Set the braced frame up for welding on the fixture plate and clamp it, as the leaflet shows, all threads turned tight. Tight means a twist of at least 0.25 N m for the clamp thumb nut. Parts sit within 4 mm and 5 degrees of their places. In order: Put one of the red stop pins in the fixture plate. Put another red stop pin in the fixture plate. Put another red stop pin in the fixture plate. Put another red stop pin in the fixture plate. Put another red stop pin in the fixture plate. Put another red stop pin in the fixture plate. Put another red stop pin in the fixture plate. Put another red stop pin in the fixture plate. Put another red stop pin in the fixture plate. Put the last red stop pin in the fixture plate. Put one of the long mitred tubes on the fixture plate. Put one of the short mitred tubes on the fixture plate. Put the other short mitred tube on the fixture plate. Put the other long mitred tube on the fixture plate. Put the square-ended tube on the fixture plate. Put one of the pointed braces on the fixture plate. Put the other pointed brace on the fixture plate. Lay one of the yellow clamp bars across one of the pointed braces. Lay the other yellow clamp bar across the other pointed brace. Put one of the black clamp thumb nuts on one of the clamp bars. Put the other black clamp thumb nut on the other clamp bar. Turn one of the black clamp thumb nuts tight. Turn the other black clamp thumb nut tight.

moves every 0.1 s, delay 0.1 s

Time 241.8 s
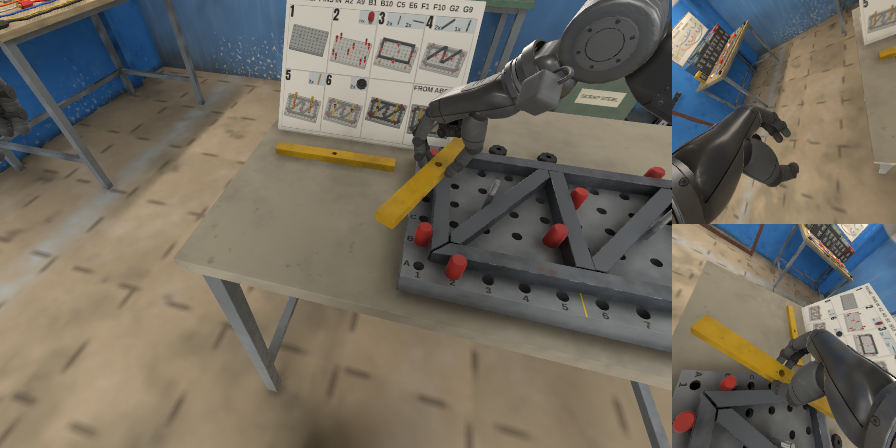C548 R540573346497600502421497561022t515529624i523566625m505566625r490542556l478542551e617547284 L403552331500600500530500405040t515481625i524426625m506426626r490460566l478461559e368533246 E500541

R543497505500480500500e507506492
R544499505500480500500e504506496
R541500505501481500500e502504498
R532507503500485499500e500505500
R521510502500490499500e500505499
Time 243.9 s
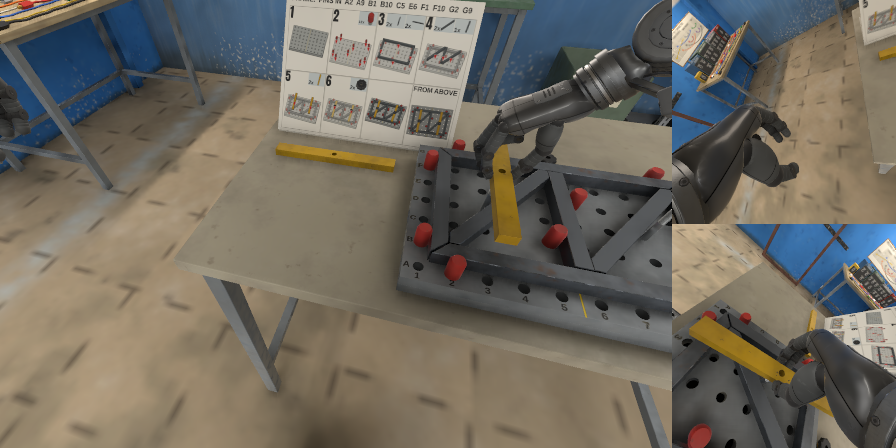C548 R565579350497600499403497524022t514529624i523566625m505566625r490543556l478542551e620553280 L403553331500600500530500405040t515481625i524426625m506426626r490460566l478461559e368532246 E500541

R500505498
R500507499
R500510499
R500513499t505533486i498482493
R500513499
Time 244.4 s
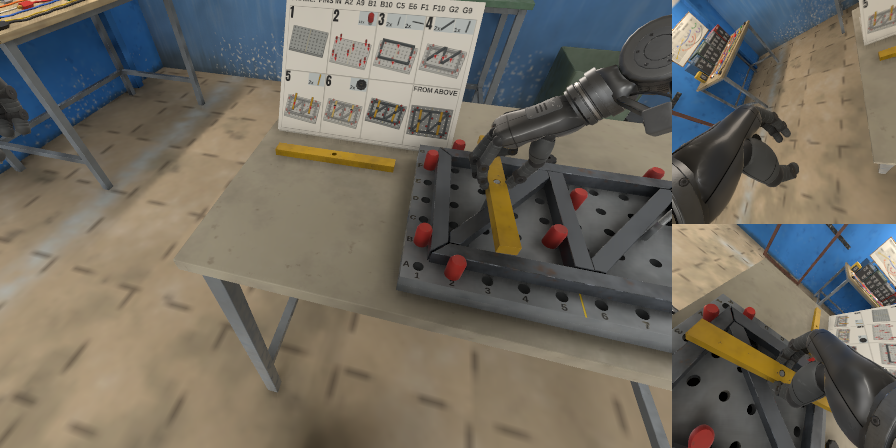C548 R565585350497600499403498524022t513529624i523565625m506566625r490543556l478542551e621555280 L403553331500600500530500405040t515481625i524426625m506426626r490460566l478461559e368532246 E500541

R500512499
R500506499
hold
hold
R500499498t504526490i498486495m500488495 L502501508501504500500t500501500i500499500m500499500
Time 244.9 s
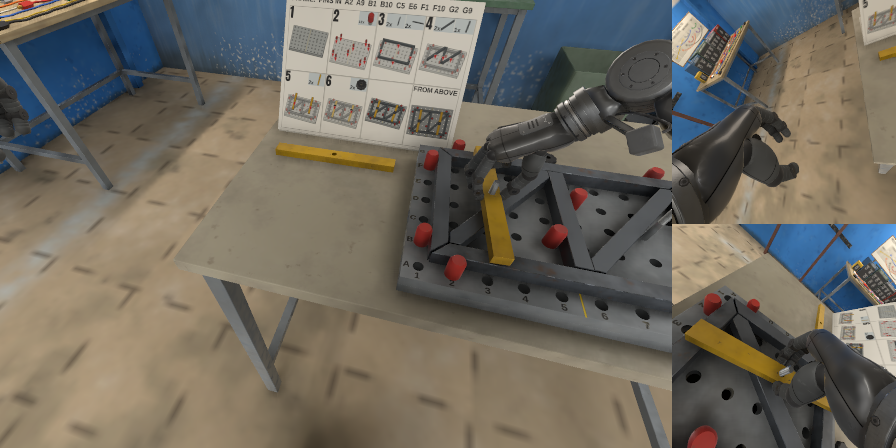C548 R565590350497600499403497524022t513529624i524565625m506566625r490543556l478542551e621558279 L403552331500600500530500405040t515481625i524426625m506426626r490460566l478461559e368532246 E500541

Rt501509498i499495499m500496499 L504503519501509500500
Rt500499500i500501500m500501500 L507506531501514500500
Rt500499500i500501500 L509511538502517500500
R500499499t500499500i500502500m500502500 L509522534502515500500
Rt500499500i500502500m500502500 L506532525502511500500
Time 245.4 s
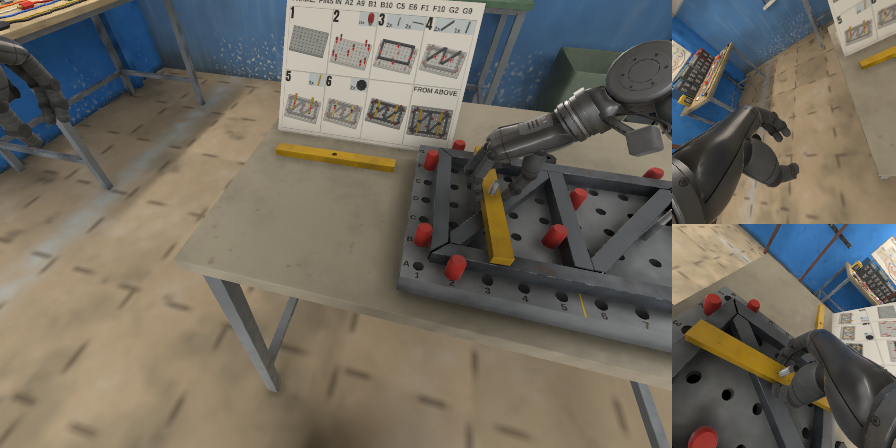C548 R565590350497600499403497524026t513526624i524567625m506568626r490543556l478542551e621558279 L406557345500600502510502401042t515481625i524425625m506425626r490460566l478461559e371531252 E500541

Rt501494500i500506500m500505500r500499501l500499501 L503535513502507500500e499508503
R500497499t502492500i500506500m500506500r500500503l501497503 L501530505
R500490498t502494500i500504500m500504500r500499504l500499504 L501516500501501500500
R500480499t501498500r500497505l501498504 L501506499
R501469499r500498506l501499505e498486503
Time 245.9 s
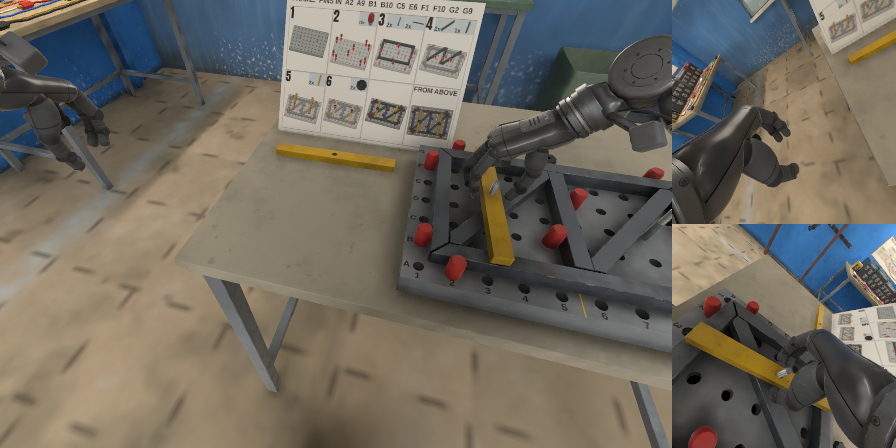C548 R565588350497600499403497524040t515519624i524573625m506574626r490542559l478540554e621557279 L407570350500600503501503400042t515481625i524425625m506425626r490460566l478461559e371534255 E500541

R502461498500501500500 L500499499
R504452497500505500500r500501503
R505447496500508500500r500500502l500500502
R509448494500512500500
R511454492500516500500i500501500
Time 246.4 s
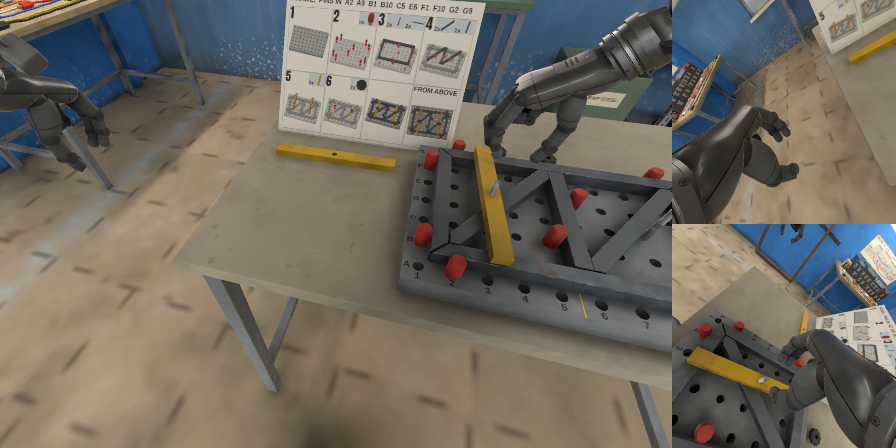C548 R567566349497600499405497531039t515519624i524573625m506574626r490540565l479539559e621549280 L407570350500600503501503400042t515481625i524425625m506425626r490460566l478461559e371534255 E500541

R514464491500519499500e508484487
R514472490500519499500e509486485
R514480491500519500500e510490483
R513485491500519500500
R513491491500519500500
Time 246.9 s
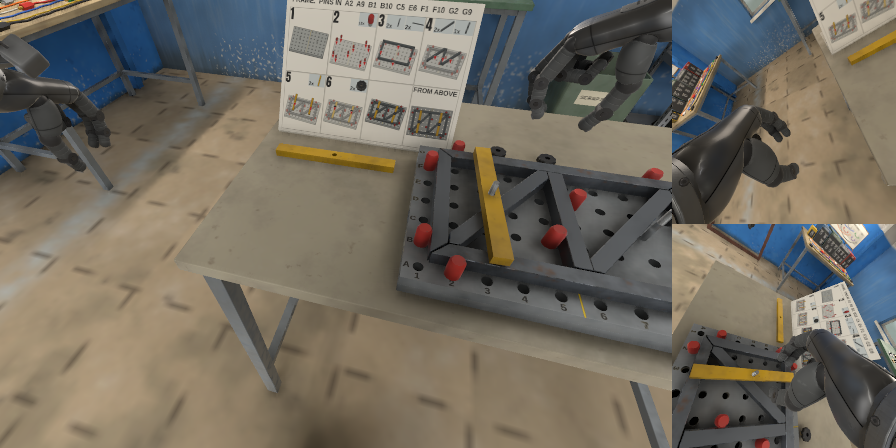C548 R573552346498600500420498560040t515519624i524574625m506574626r490540566l479539559e625542274 L407571350500600503501503400042t514481625i524425625m506425626r490460566l478461559e371535255 E500541

R513493491500519500500
R513495491500519499500
R513496491500519499500
R513498491500519500500
R514499491500519500500
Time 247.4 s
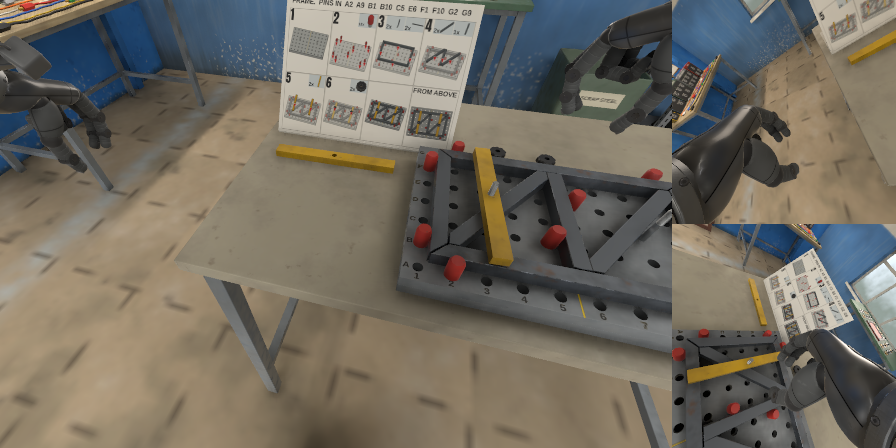C548 R580549342498600501445498583040t515519624i524574625m506574626r490540566l479539559e629542266 L407571350500600503501503400042t514481625i524425625m506425626r490460566l478461559e371534255 E500541

R514499491500519499500
R514499491500519499500
R513499491500519500500
R513499491500519500500
R513499491499518500500
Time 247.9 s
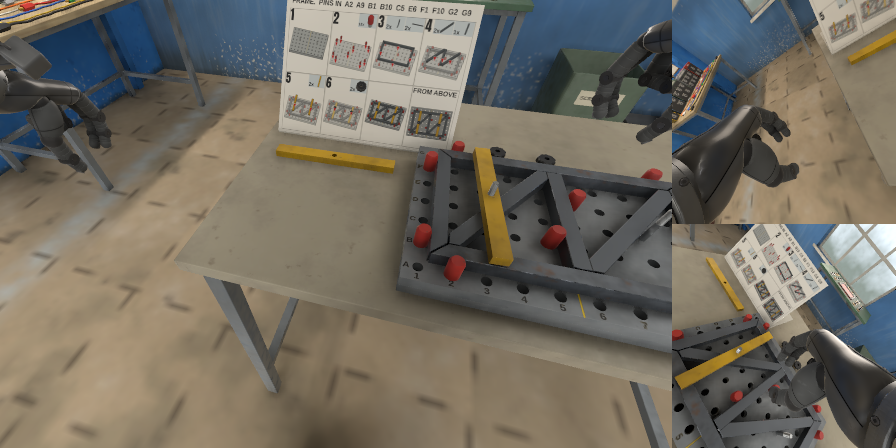C548 R587550338499600501476499597040t515519624i524574625m506574626r490540566l479539559e632542260 L407571351500600503501503400042t515481625i524425625m506425626r490460566l478461559e371534255 E500541

R513499491499519500500
R513499492500519500500
R513500491500519499500
R513502491499518499500
R512504492499518499500
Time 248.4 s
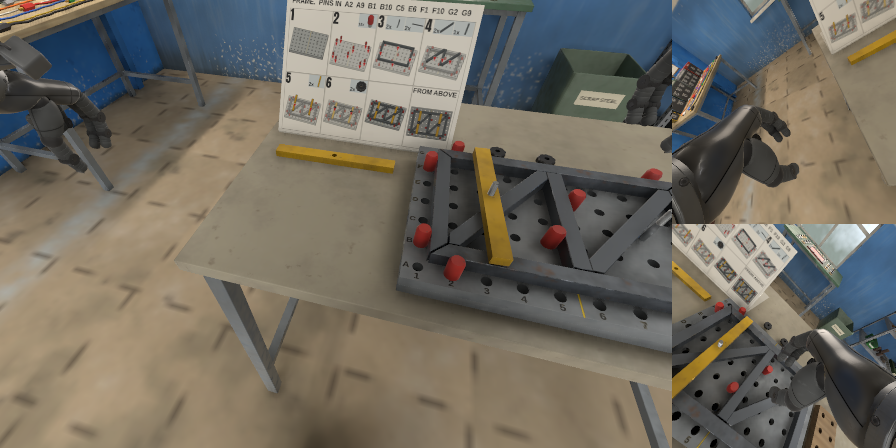C548 R594550334500600501509499600040t515519624i524574625m506574626r490540566l479539559e633543257 L407571351500600503501503400042t514481625i524425625m506425626r490460566l478461559e371534255 E500541

R510507494500515500500
R507508495500510500500
R504506496500505500500
hold
hold
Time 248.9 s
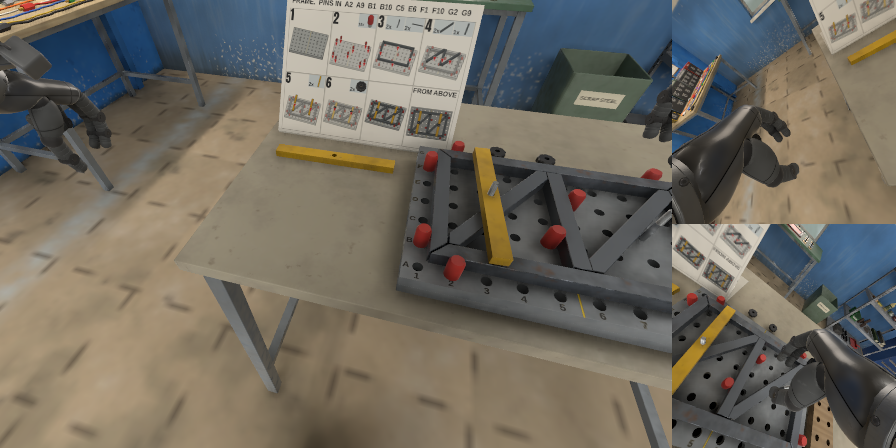C548 R598553332500600501528499596040t515519624i524574625m506574626r490540566l479539559e634544254 L407571351500600503501503400042t515481625i524425625m506425626r490460566l478461559e371534255 E500541

hold
hold
hold
L499499499
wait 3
B502497498
B507490493
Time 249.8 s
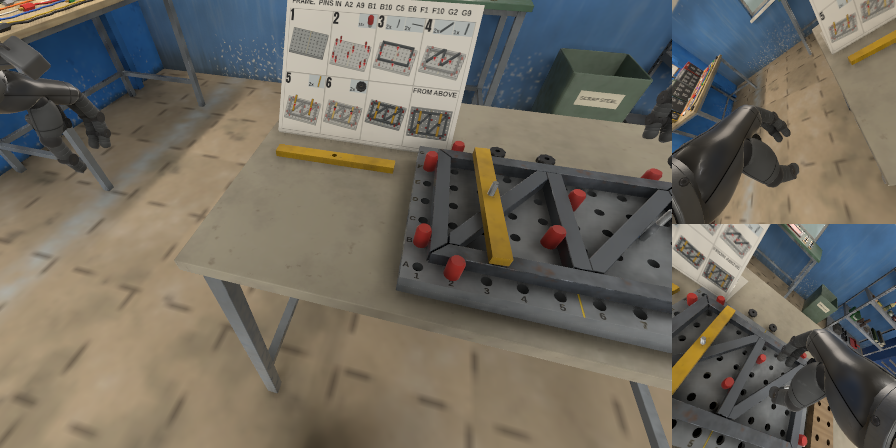C548 R598553332500600501528500596040t515519624i524574625m506574626r490540566l479539559e634544254 L407571351500600503501503400042t515481625i524425625m506425626r490460566l478461559e371535255 E500541

L501499500 B515479484
B522467476
B528458469
B533451465
B536447461
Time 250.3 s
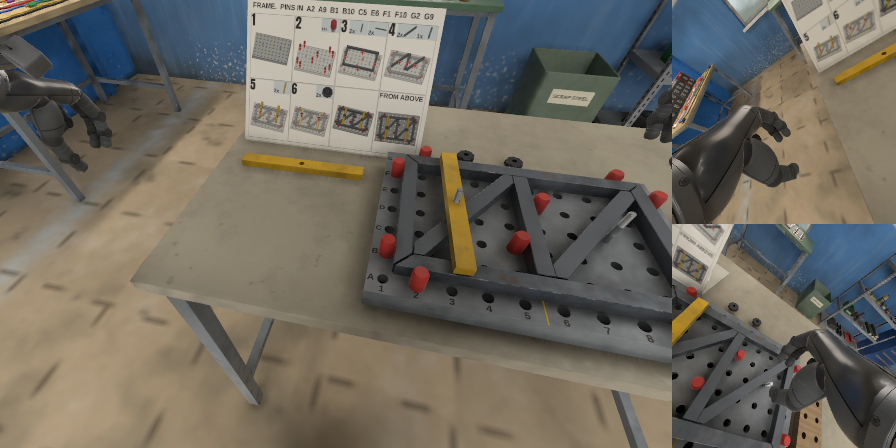C548 R598553332500600501528499596040t515519624i524574625m506574626r490540566l479539559e636544254 L408571351500600503501503400042t514481625i524425625m506425626r490460566l478461559e372534256 E500541

B536445460
B535447461
B532452465
B528458469
B522467475
